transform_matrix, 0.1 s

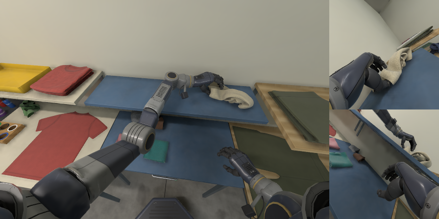R 305 -266 1003, 47 18 -87, 80 32 50, 40, tips 15 19 124, 21 74 125, 4 74 125, -12 75 122, -28 77 109. L 594 -261 1175, 5 -74 -67, -5 67 -74, 35, tips 15 -22 124, 21 -72 125, 4 -72 125, -13 -72 122, -28 -75 110. Base. Head 0 48. Camera 112 -1 1567, 67 0 -75, 0 -100 0
right matrix: -0.371 0.804 0.465 0.305 0.928 0.322 0.185 -0.266 -0.001 0.500 -0.866 1.003; gripper: 0.040; thumb: 0.015 0.019 0.124; index: 0.021 0.074 0.125; middle: 0.004 0.074 0.125; ring: -0.012 0.075 0.122; little: -0.028 0.077 0.109
left matrix: -0.998 -0.049 0.047 0.594 -0.068 0.668 -0.741 -0.261 0.005 -0.743 -0.670 1.175; gripper: 0.035; thumb: 0.015 -0.022 0.124; index: 0.021 -0.072 0.125; middle: 0.004 -0.072 0.125; ring: -0.013 -0.072 0.122; little: -0.028 -0.075 0.110
base: 0.000 0.000 0.000
head: -0.001 0.839

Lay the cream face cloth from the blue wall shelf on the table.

right matrix: -0.371 0.804 0.465 0.305 0.928 0.322 0.185 -0.265 -0.001 0.500 -0.866 1.003
left matrix: -0.998 -0.048 0.048 0.594 -0.068 0.668 -0.741 -0.262 0.004 -0.743 -0.670 1.182; index: 0.021 -0.071 0.125
head: -0.003 0.841
